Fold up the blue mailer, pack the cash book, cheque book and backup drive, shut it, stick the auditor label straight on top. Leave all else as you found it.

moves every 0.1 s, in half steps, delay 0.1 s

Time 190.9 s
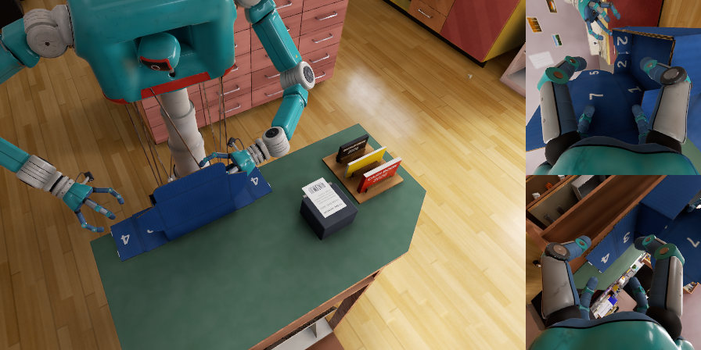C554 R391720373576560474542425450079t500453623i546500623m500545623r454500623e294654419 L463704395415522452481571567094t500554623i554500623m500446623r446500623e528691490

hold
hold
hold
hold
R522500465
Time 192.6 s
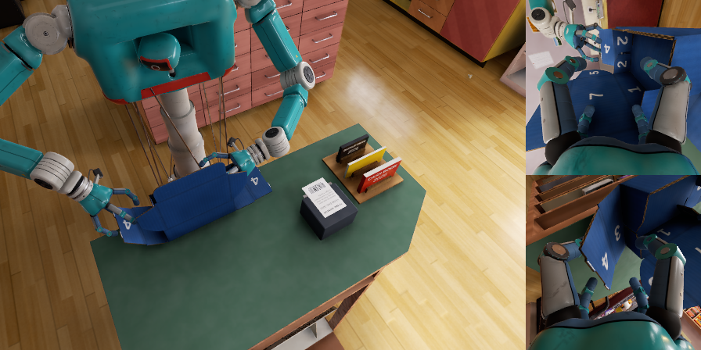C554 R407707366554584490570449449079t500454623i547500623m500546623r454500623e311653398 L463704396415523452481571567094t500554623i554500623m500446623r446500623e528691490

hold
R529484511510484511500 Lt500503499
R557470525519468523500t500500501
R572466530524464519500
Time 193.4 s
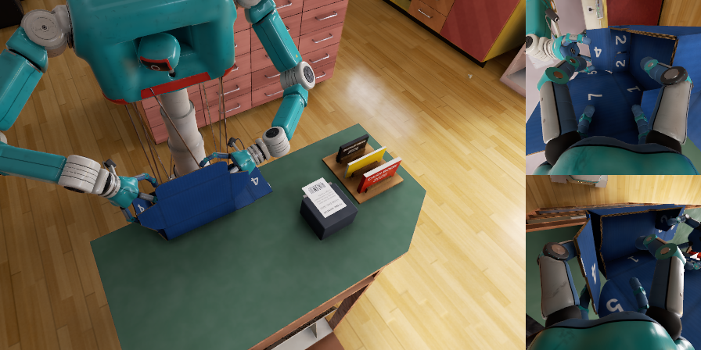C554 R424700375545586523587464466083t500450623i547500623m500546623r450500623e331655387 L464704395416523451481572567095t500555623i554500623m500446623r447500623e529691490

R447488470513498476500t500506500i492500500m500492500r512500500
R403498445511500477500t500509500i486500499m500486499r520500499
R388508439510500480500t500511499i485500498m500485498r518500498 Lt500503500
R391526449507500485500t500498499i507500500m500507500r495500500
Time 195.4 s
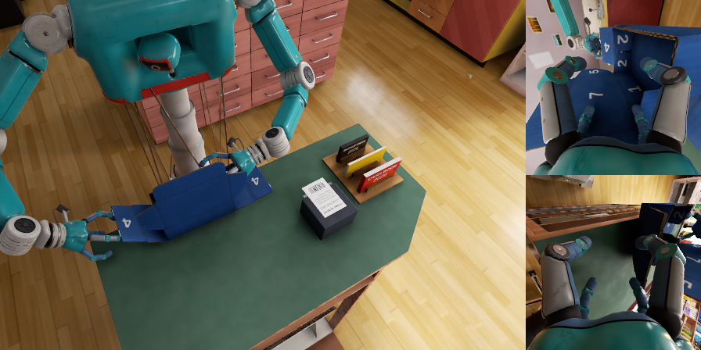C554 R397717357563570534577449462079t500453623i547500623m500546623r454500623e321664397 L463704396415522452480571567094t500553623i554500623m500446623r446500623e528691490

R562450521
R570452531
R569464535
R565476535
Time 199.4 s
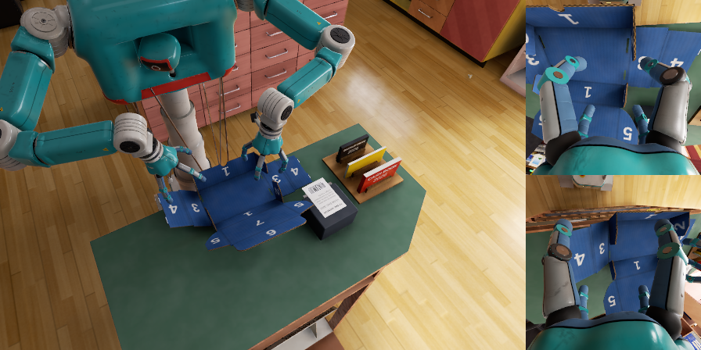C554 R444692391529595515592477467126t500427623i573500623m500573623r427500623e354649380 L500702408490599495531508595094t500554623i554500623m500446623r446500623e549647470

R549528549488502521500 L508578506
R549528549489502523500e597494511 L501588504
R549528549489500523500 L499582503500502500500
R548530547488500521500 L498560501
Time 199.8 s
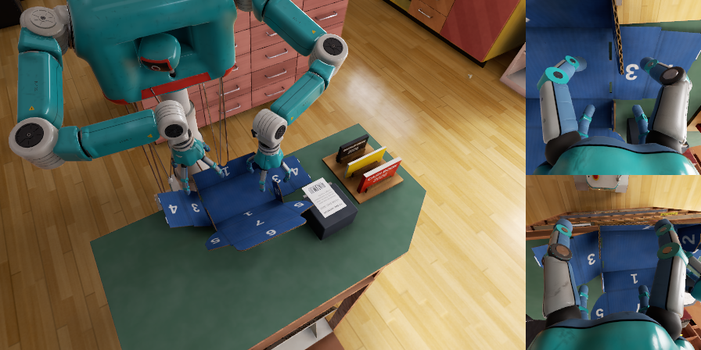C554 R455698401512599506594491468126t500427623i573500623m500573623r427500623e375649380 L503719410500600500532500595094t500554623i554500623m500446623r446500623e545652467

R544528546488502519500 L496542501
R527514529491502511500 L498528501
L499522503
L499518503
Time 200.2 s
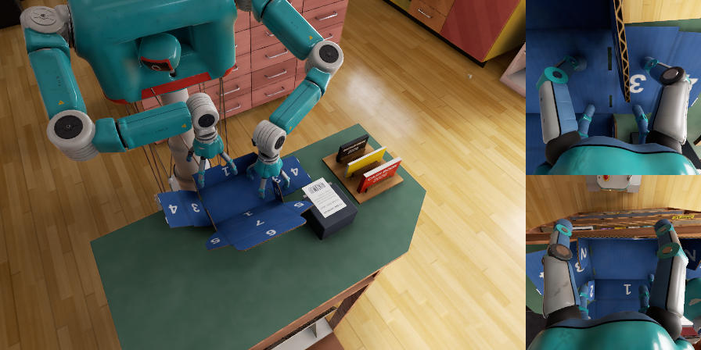C554 R462703408500600499595499468126t500427623i573500623m500573623r427500623e392649386 L503727409500600500533500595094t500554623i554500623m500446623r446500623e542657468

R499500498
L499518503r501500500
Li500500501
Lm500500501
Li500500502r501500501
hold
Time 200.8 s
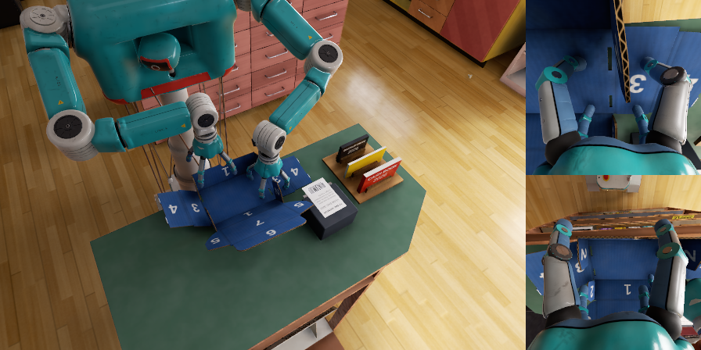C554 R462703408501600499595499468126t500427623i573500623m500573623r427500623e392649386 L503727409499600500533500595094t500554623i554500622m500446623r446500623e542657468

R501498497
hold
Lm500499500r502500501
hold
R502498499
R502520499
R502562499
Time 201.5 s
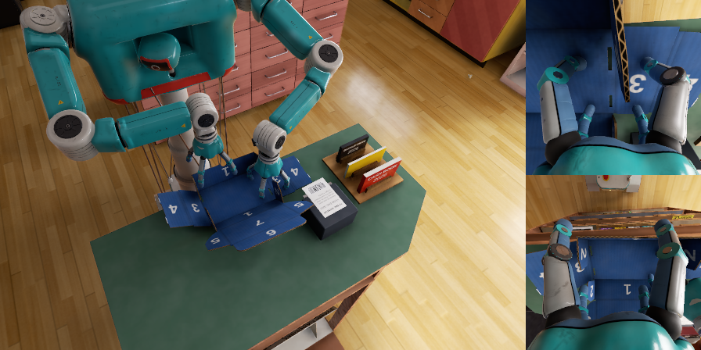C554 R462704408501600499595499468126t500427623i573500623m500573623r427500623e392649386 L503727409499600500533500595094t500554623i554500623m500447623r446500623e543657468

R501586497 Li499500502
R501580496
R504560492
R507538485
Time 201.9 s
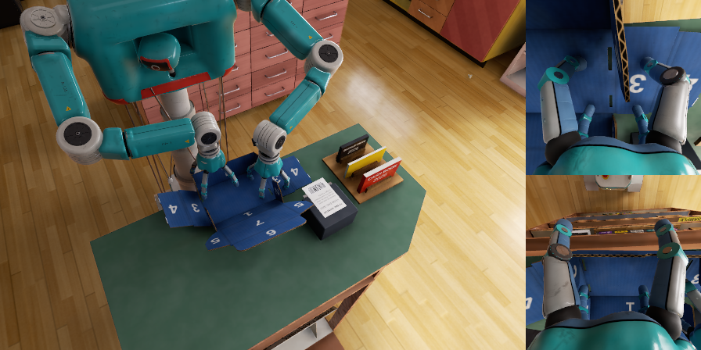C554 R462720408501600499595499468126t500427623i573500623m500573623r427500623e392657389 L503727409499600500533500595094t500554623i554500623m500446623r446500623e543657468

R511520477 Li500500501r503500501
R511510477
R511504477
R510502480t500501500
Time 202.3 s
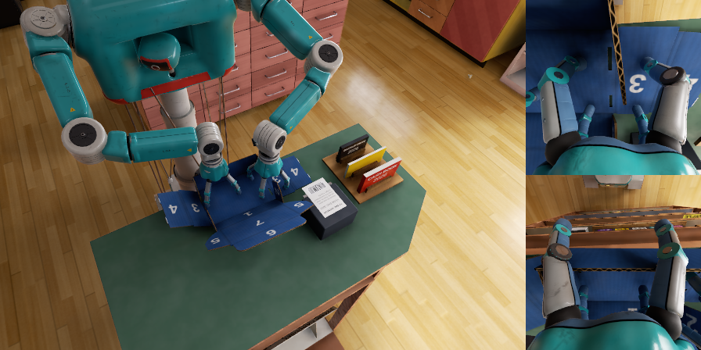C554 R464724403501600499595499468126t500427623i573500623m500573623r427500623e393659391 L503727409499600500533500595095t500554623i554500623m500446623r446500623e543657468

R506506485
R501514491 Lm500501500
R498518494 L499518503
R496518495 L499514503e499498498
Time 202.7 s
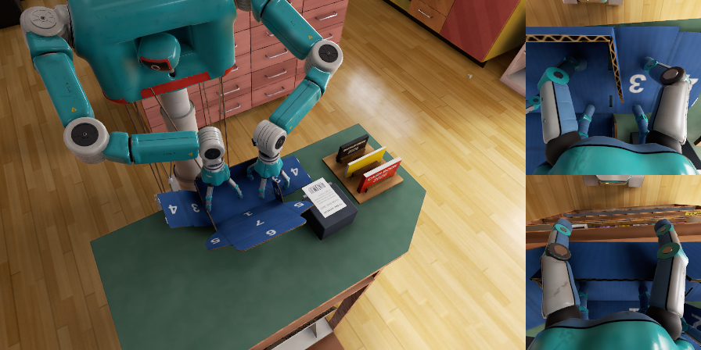C554 R465726401501600499595499468126t500427623i573500623m500573623r427500623e394659391 L503727409499600500533500595094t500554623i554500623m500446623r446500623e543657468

R485516493 L490512501e494500494
R466514486503500501500 L476512498r504500501
R451512481503500503500 L459512493499498498500
R445512481m500497502r502500501 L454512490
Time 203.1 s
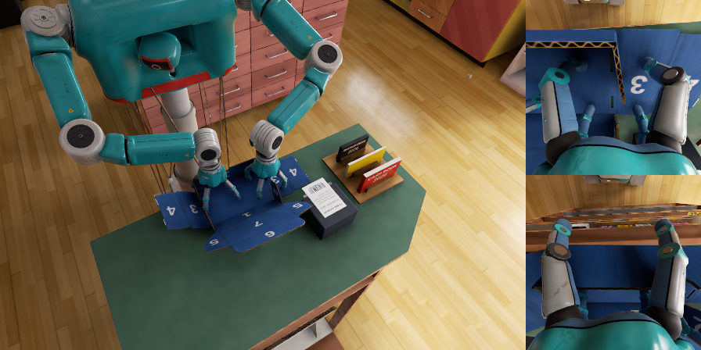C554 R462727400502600498595498469126t500427623i573500623m500575622r426500622e391660390 L500727409499600500532501595094t500554623i552500623m500447623r445500623e542657466

R442512480505500502500m500496502e450500479 L450512490501496497500i502500501r505500500
R440512479r502500501 L445512489
R435512476505502502500m500494503r502500502 L440512487499496498500i503500501r506500500
R430512475505502502500 L438512486
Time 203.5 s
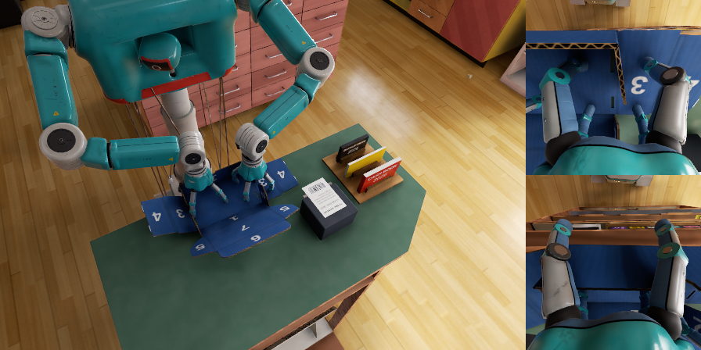C554 R452727396502600497596498471126t500427623i573500623m500576622r426500622e382659386 L489727406499600500531500595094t500554623i551500623m500447623r446500623e536658461

R430512475m500494503 L438512486501496497500i505500500
R431512477508502504500m500493503r502500501 L440512485
R433512479508500504500 L442512486i506500500
R436512480 L445512487499498498500r503500501
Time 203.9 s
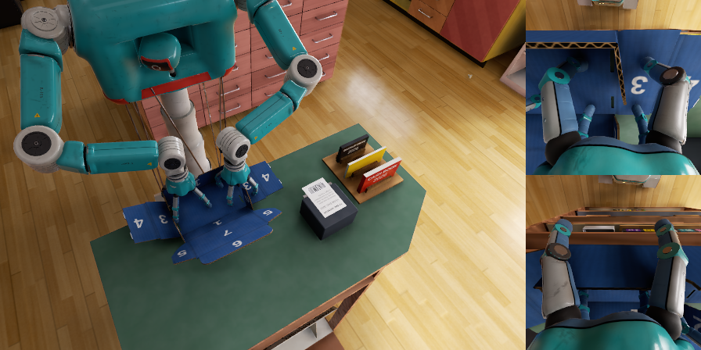C554 R440727392502600497596497473126t500427623i573500623m500575623r427500624e370658383 L477727402499600500529500596094t500554623i552500623m500447623r447500623e527660455

R443512482m500492502 L450512490
R450512485 L459512491499498498500i507500501r502500501
R460512488506502504500m500492502r502500500 L468512494
R470512491 L478512497502498499500
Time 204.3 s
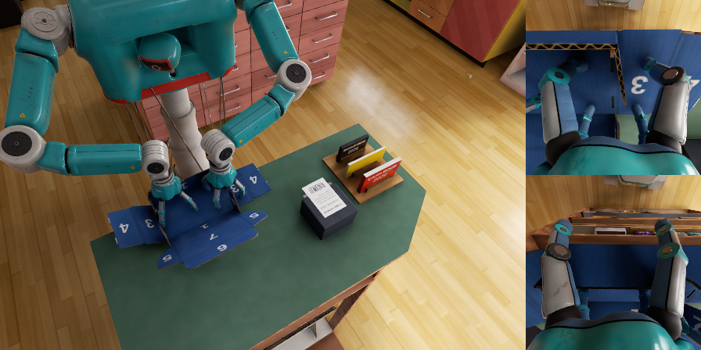C554 R431727389502600497597497474126t500427623i573500623m500573623r427500624e360656382 L468727400499600499528501596094t500554623i552500623m500447623r448500623e519661451

R477512495m500493503 L485512499i508500500r501500500
Li509500500
hold
Lr500500501
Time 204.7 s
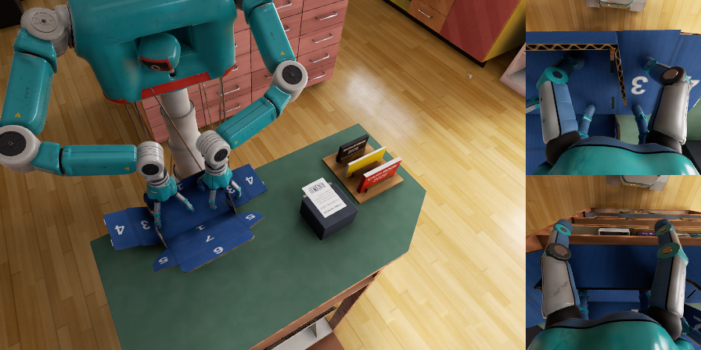C554 R429727388502600497597497475126t500428623i573500623m500573623r427500623e358656381 L466727399499600500527500596094t500554623i559500623m500447623r448500623e516661450

Li499500500
Li497500500m500499500
Li495500500
L501504502t500506500i501500500m500493500r494500501
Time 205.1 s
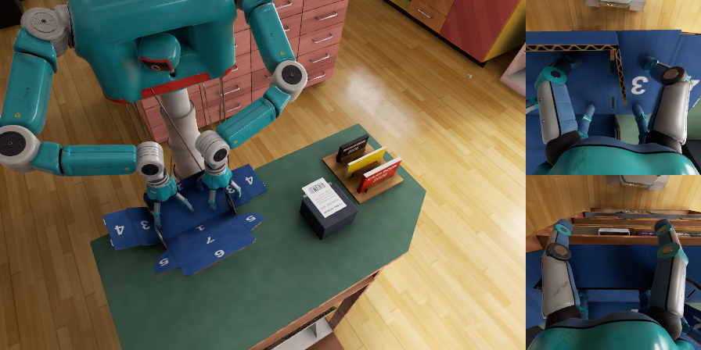C554 R429727388502600497597497474126t500428623i573500623m500573623r427500623e357656381 L466727399500600500527500596095t500554623i560500623m500446623r446500623e516661450

L501482502t500514500i510500500m500484499r484500500e508486497
R494512500m500492503 L497460499498500505500t500515499i513500500m500484499r482500499
R500514500506502504500 L483446489487500524500t500508500i506500500m500492500r490500499
R505514502t500499500 L473448482478498539500m500499500r498500499
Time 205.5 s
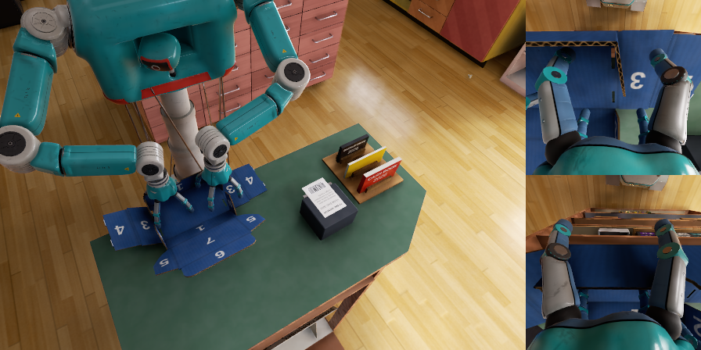C554 R429727388502600497597497474126t500428623i573500623m500573623r427500623e357656382 L465722399497600498527503596124t500568623i570500623m500431623r431500623e518659449

R505514502r502500502 L474460481474500547500t500499500i497500500r502500500
L484464484473500550500t500499500
Rm500494503 L501438489473500550500
Rt500502501 L514416491474500547500
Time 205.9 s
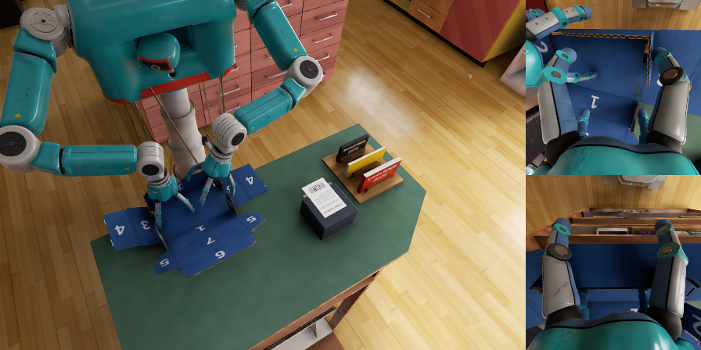C554 R430727388503600497596496473126t500426623i573500623m500571624r426500623e358656382 L459712395463590479520530593124t500569623i567500623m500432623r432500623e527663457

Rm500495502r504500501 L519430487479498543500
L524460483487496541500
Rm500496501r504500501 L527472480491496541500
L527472480490498539500
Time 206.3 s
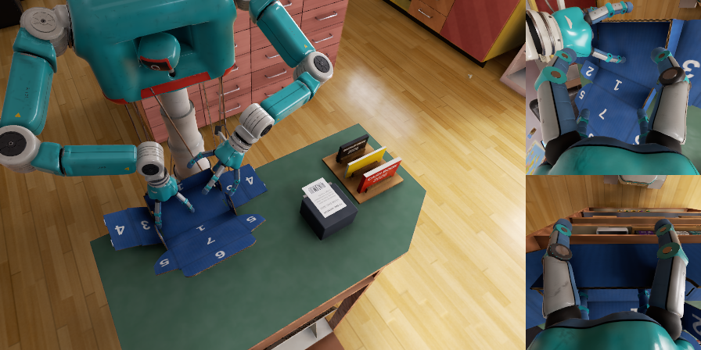C554 R430727388503600497596496473126t500427623i573500623m500571624r426500623e358656382 L463698392437570466506547588123t500568623i567500623m500432623r432500623e537667468

Rr504500502 L527472480490496539500
Ri500500501m500497502r505500502 L524478479490496539500
Rt500502500 L520496478490496539500
Rm500497501 L515514476490496539500
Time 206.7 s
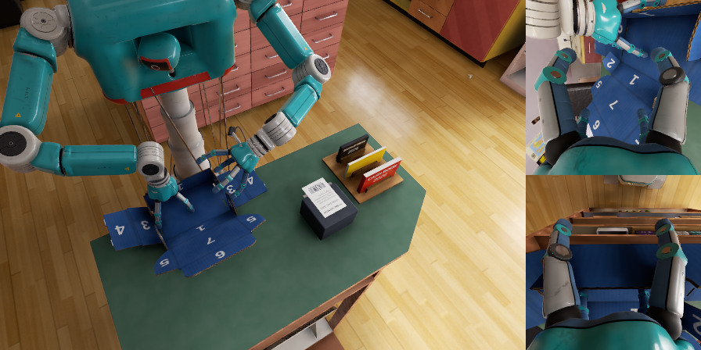C554 R430727388503600497596496473126t500427623i574500623m500572624r426500623e358656382 L468693388421546460489553584123t500568623i567500623m500432623r432500623e537674475

Rt500501500 L514524474490496539500
Rr506500502 L513520476491496535500
Ri498500500m500498501 L508512487494498519500
hold
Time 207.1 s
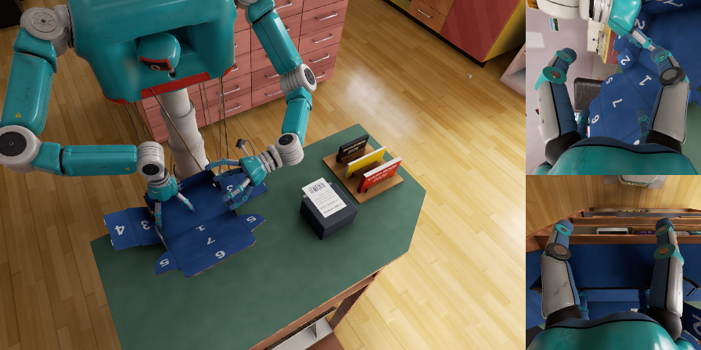C554 R430727388503600497596496473126t500428623i574500623m500572623r426500623e358656382 L471696383413521456472553580123t500568623i567500623m500432623r432500623e528684478

Ri498500500
Rt500499500m500498501 L499500498500500500500
Rr506500503
hold
Rr507500503 L501502497503500503500
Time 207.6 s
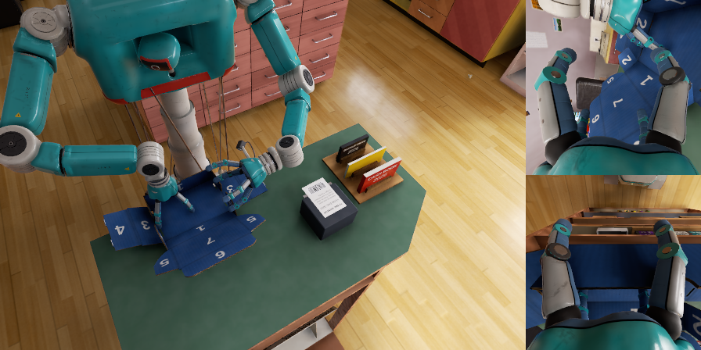C554 R430727388503600497596496473126t500427623i572500623m500572624r426500623e358656382 L471696383413520455471553580123t500568623i567500623m500432623r432500623e526685478

Rt500501500m500499500 L504512494515498514500
L507522495522498520500
L499516511507498514500
Ri501500500 L489506529491498505500
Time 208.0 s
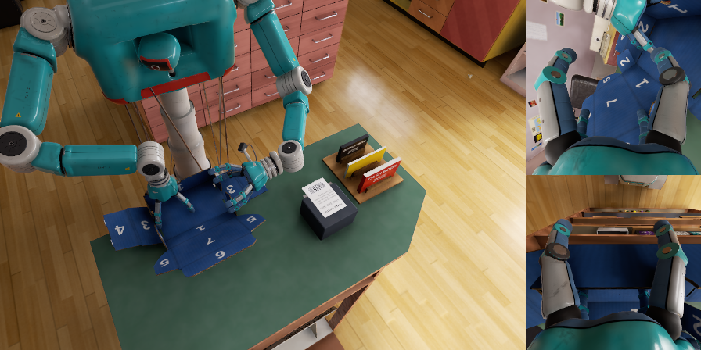C554 R430727388503600497596497473126t500427623i572500623m500572623r426500623e358656382 L471699382412516456466542584123t500568623i567500623m500432623r432500623e524686477

Rm500499501r508500503 L483502538481498500500
L484508539480498498500e497528547
Rm500500501 L483512538480498498500r497500499e494526544
L483516536485498499500r495500498
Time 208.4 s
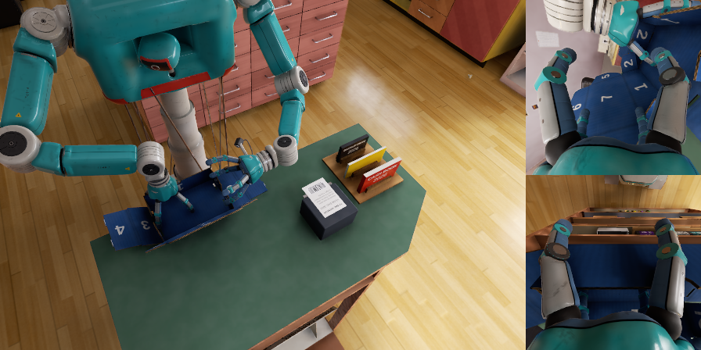C554 R429727388503600497596497474126t500427623i573500623m500572623r427500623e358656382 L468699390412509453465554577123t500568623i567500623m500432623r437500625e523692485

Rr508500502 L481520532489500499500r492500498
Rt500500501 L481524530492500496500r490500497
L484524522489500493500r488500496
Rr508500503 L493522515487500492500r485500495
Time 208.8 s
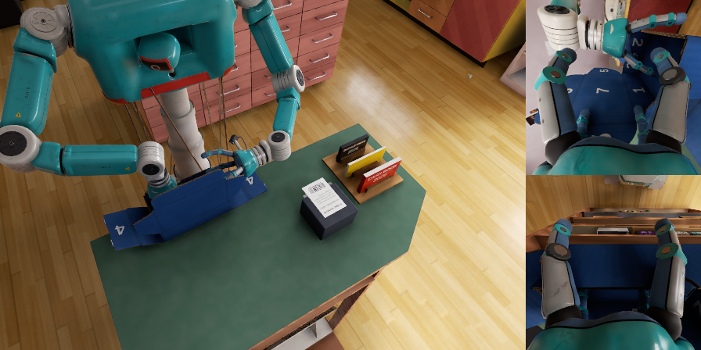C554 R429727388503600497596496474126t500427623i573500623m500573624r427500623e358656382 L464702397413507451465562570123t500568623i567500623m500432623r441500626e521696493

Ri499500500 L496520508487500492500r483500494
Rt500501500m500500499 L498520505491500493500r482500494
L495520498r483500494
Rt500501500 L490520491499500498500t500505498
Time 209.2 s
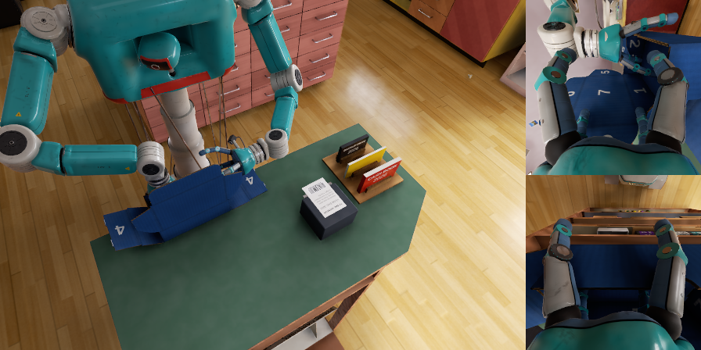C554 R429727388503600497596497473126t500427623i572500623m500573623r427500623e358656382 L463702399413507451469570564118t500563625i567500623m500432623r436500624e520697496

L488520489t500507498r485500494
L490520491r484500493
Ri500500501m500499501 L496520495t500508497
Lt500508497r484500493
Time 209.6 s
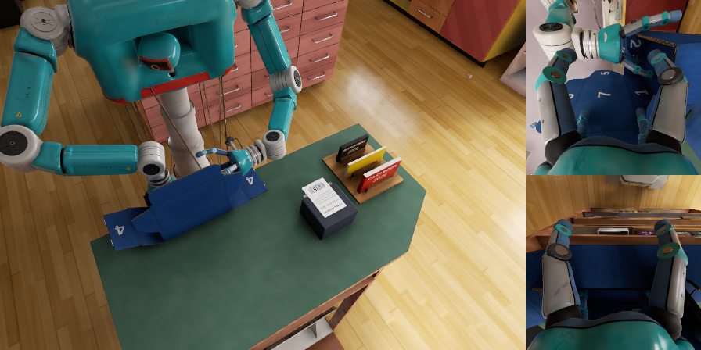C554 R429727388502600497596497473126t500427623i573500623m500573622r427500623e358656382 L461702397413507451470571563120t500565624i567500623m500432623r434500624e519697494

Rr509500504 L499520498
Lt500508497
Lt500508497
Ri498500500 Lt500508497r484500493
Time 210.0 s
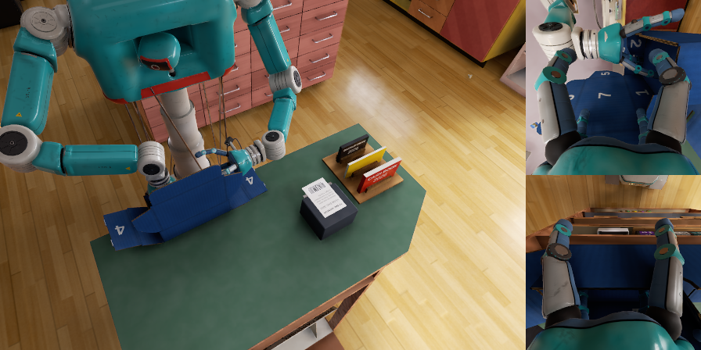C554 R429727388502600496596497473126t500428623i574500623m500573623r427500623e358656382 L461702397413507451470571563121t500566623i567500623m500432623r433500624e519697494

L502522499t500513496i505500500m500496500r480500491
L502524499t500514496r479500491
R499502503m500498501r509500503 L502526499t500514496r479500491
R496482508 Lt500510497r480500491
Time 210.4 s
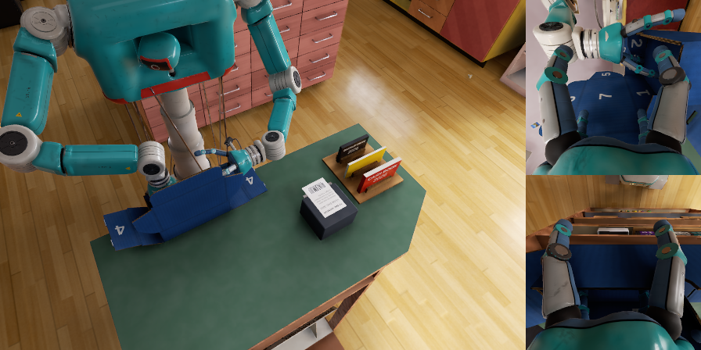C554 R429727388502600496596497474126t500428623i572500623m500573623r427500623e358656382 L460702397413506451470572563126t500572623i572500623m500428623r430500624e519697493

R498456507 L504528501t500506497r481500490
R501430502i501500500m500500501r502500500 Lr481500489
R501418497m500501500r495500498e499452485 Lt500503498
R502418495r493500498e499448485 L505526502
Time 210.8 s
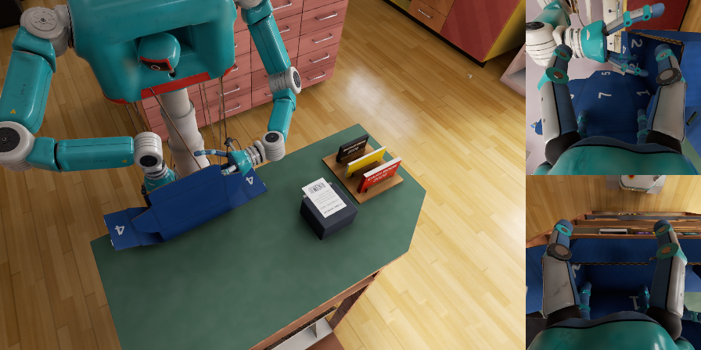C554 R429716389501600499596499474126t500428623i572500623m500573624r435500626e358652380 L460702396413506451470571563126t500572623i572500623m500428623r429500624e518698493

R502438495t500499500r494500498 Lr480500488
R501470497 Lr479500488
hold
Lr478500488
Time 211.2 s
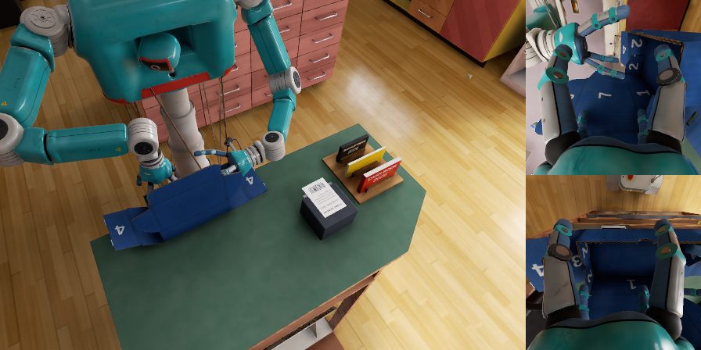C554 R429706389500600499596499474126t500427623i573500623m500573624r428500624e358644378 L460702397413506451470571563126t500572623i572500623m500428623r430500624e518698493

R502500499
Lr478500487
hold
R502500499
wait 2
R501500497 Lt500505497r477500486
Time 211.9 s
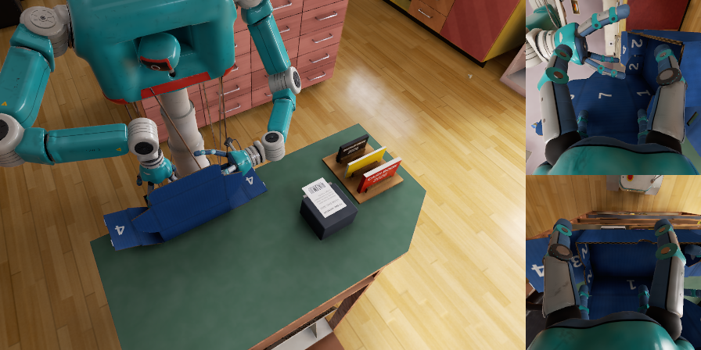C554 R429706389500600499596500474126t500427623i573500623m500573624r428500623e358644378 L460702397413506451470572563126t500572623i572500623m500428623r429500624e518698493

hold
R499498496501500497500t500505500i496500500m500496500r504500500
R479492482505500490500t500512500i488500500m500488500r512500500 Lt500505498r476500486
R457484466511500482500
R446482460516500478500t500509499i490500499m500491499r510500499
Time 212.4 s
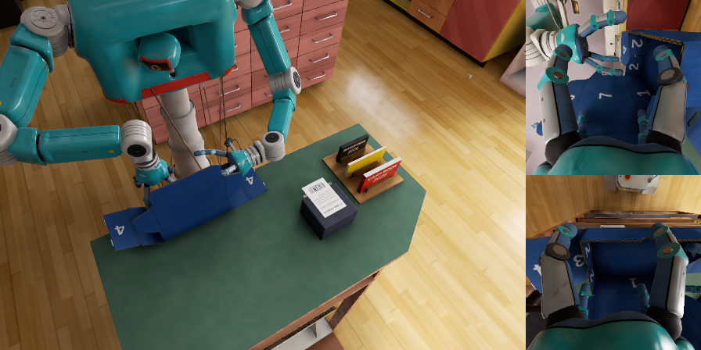C554 R426705386505600502596495473115t500435624i564500624m500564624r436500624e354644378 L460702397413506451470572563126t500571623i572500623m500428623r429500624e518698493

R446482460515500476500t500506499i490500499m500491499r510500499 Lt500504498
R448480461513500476500t500506500i489500500m500490500r511500500
R448480461513500476500t500506500i490500500m500489500r510500500 Lt500503499r476500486
R448482459516500478500t500507500i495500500m500495500r505500500
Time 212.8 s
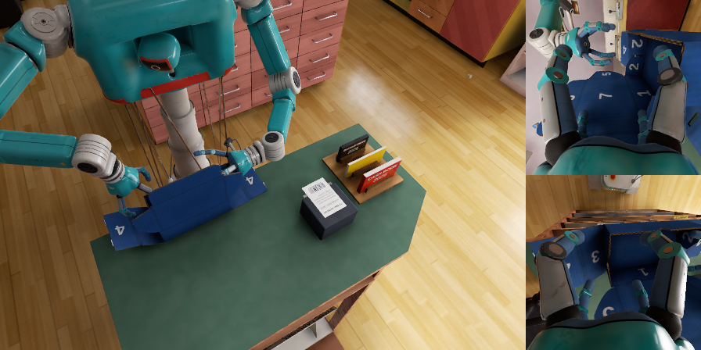C554 R415701378523597512594481472095t500444623i552500623m500553623r448500623e333641382 L460702397413506451470572562126t500571623i572500623m500428623r428500623e518698493

R450486458516500478500t500507500i496500500m500496500r504500500
R453498457514500474500t500500501i494500500m500495500r506500500
R455512454515500471500t500510500i477500497m500478497r523500497
R458522453516498473500t500503500i499500500m500499500r499500500 Lr479500485
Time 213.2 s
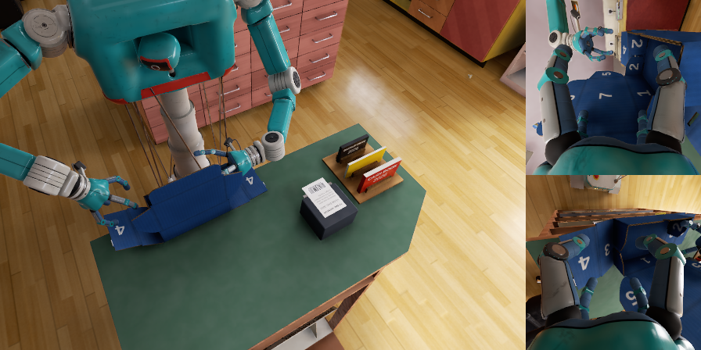C554 R404699370541589522589467469083t500450624i545500623m500546623r455500623e319640389 L460702397413506451470572562126t500571623i572500623m500428623r427500624e518698493

R462528452516498473500i506500500r494500500
R462532452517500471500
R465534455515500471500
R493542473509500482500
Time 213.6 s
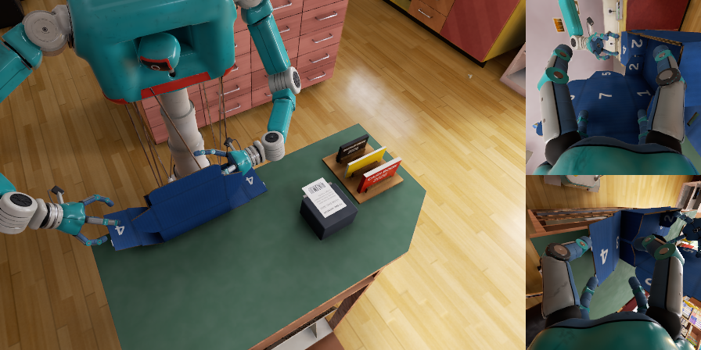C554 R395705360558574533581453465078t500453624i545500623m500545623r455500623e316647393 L460702397413506451470572562126t500571624i572500623m500428623r430500623e518698493

R524550496
R545536514 Lr475500485
R551512525e518504490
R544484523e509492490 Lt500504498
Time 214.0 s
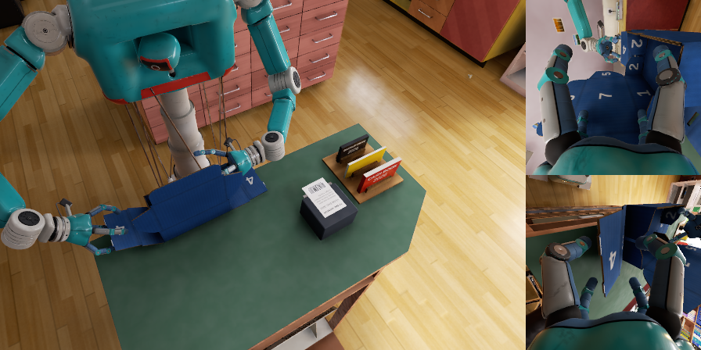C554 R401713360562571535578449464079t500453624i547500623m500546623r454500623e320655393 L460702397413506451470572562126t500571624i572500623m500428623r430500623e518698493

R536466517e502486493
R534456518 Lr474500485
R534454518
R531462515
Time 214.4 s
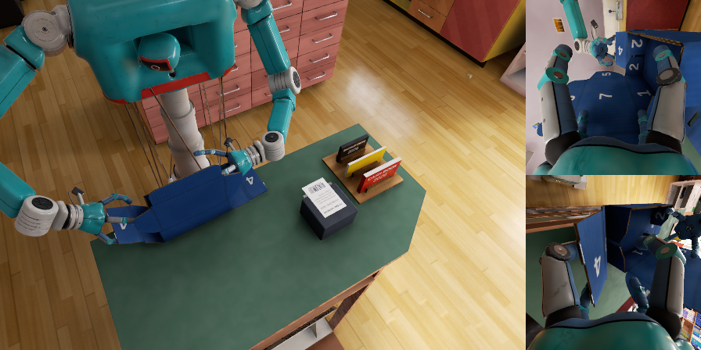C554 R409706365562571534578449464079t500453624i547500623m500546623r454500623e321652391 L460702397413506451470572562126t500571623i572500623m500428623r428500623e518698493

R523472511
R499494496
R469514479
R448518467
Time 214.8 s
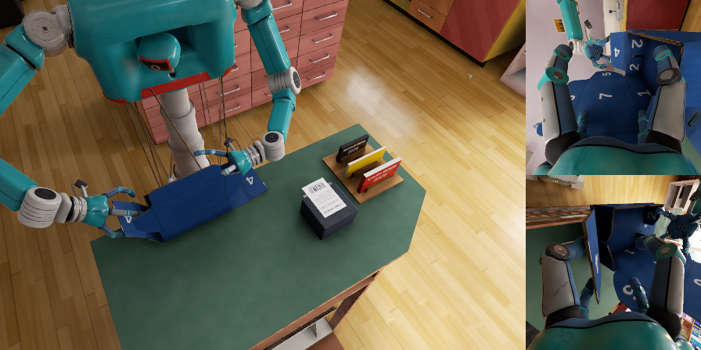C554 R410702366562571534578449464079t500453624i547500623m500546623r453500623e321650390 L460702397413506451470572562126t500571623i572500623m500428623r428500623e518698493

R438510460
R427504455
R425498456
R454496471e491488503 Lt500503498
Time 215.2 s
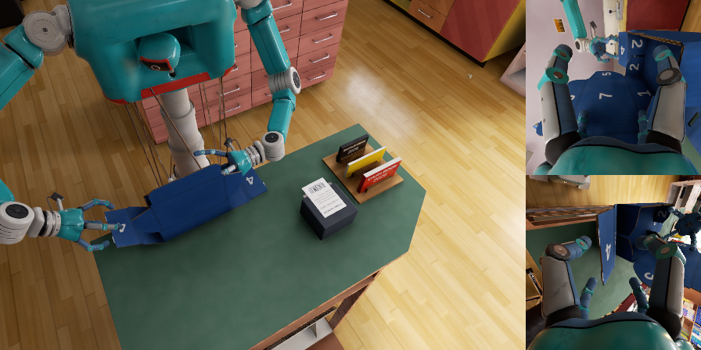C554 R396705357562571534578449464079t500453624i547500623m500546623r453500623e318650393 L460702397413506452470572562126t500571623i572500623m500428623r428500623e518698493

R483498489
Lt500503498
Lt500504499
R501500497
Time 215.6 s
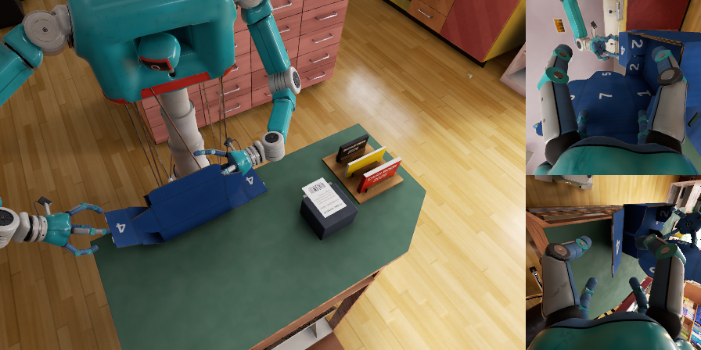C554 R391704355562571534578449464079t500453624i547500623m500546623r453500623e317649393 L460702397413505452470572562126t500569623i572500623m500428623r428500623e518698493

R492518490 Lt500504499
R478544480
R478560480
R493562486499498503500
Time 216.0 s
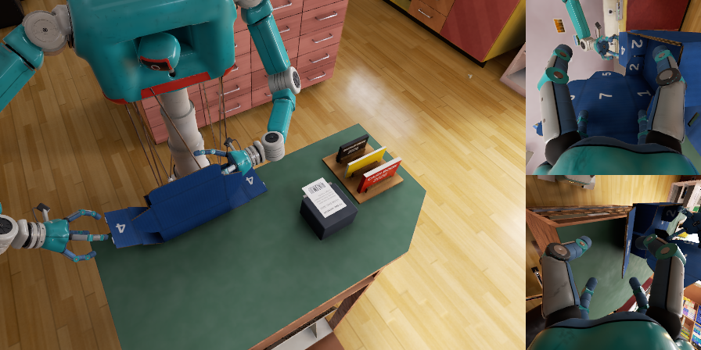C554 R388710352562571534578449464079t500453624i547500623m500546623r453500623e318651393 L460702397413506452470572562126t500571624i572500623m500428623r428500624e518698493

R507550491
R518530496
R522510501502502499500
R525498504502502495500 Lr476500484
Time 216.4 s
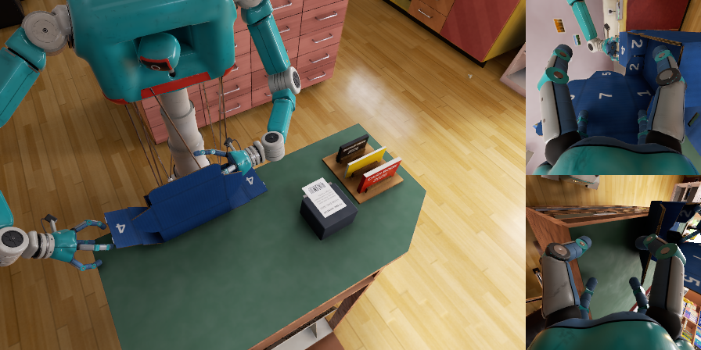C554 R390720351561571535579450465079t500453624i547500623m500546623r453500623e323657392 L460702397413506451470572562126t500571624i572500623m500428623r428500624e518698493

R525488506506500487500
R529482509512500481500
R529478509512500481500
R530474509509500484500
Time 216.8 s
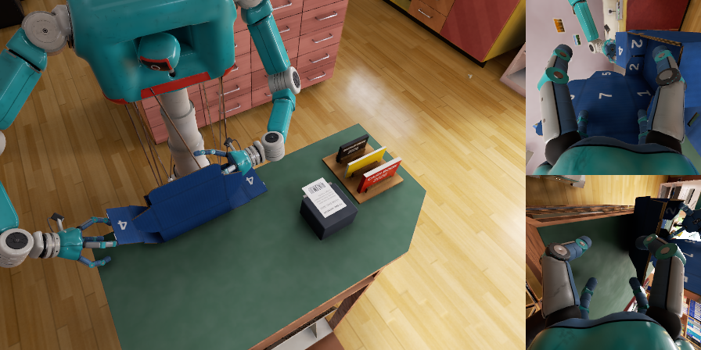C554 R396717353568562538573444461079t500453624i547500623m500546623r453500623e325660392 L460702397413506451470572562126t500570624i572500623m500428623r429500623e518698493

R532472512504500494500e499492496
R530474513499500503500 Lr474500484
R518482511498500505500
R508492504
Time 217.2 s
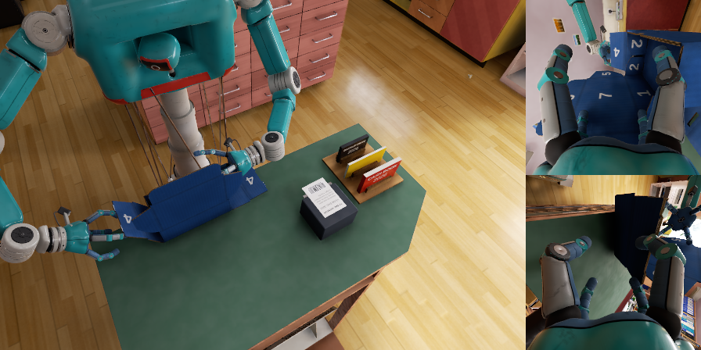C554 R402711356570559540571443460079t500453624i547500623m500546623r453500623e325659392 L460702397413506451470572562126t500570624i572500623m500428623r429500623e518698493

hold
hold
Lr474500483
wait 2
R503498497 Lt500504498r473500483
hold
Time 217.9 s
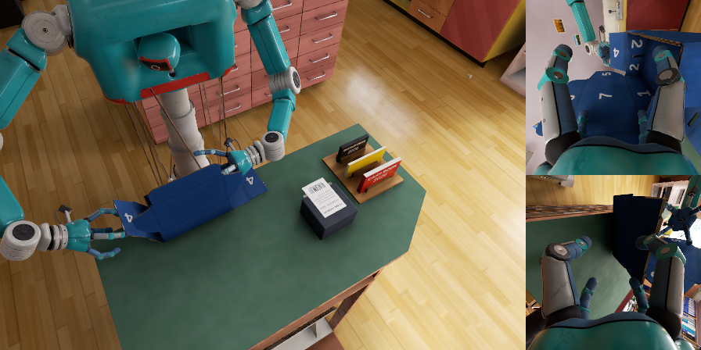C554 R402711356570560539572443460079t500453624i547500623m500546623r453500623e324658392 L460702397413506451470572562126t500571624i572500623m500428623r429500623e518698493

hold
hold
L511526502503498508500
R502498499 L515526506499498515500r474500484
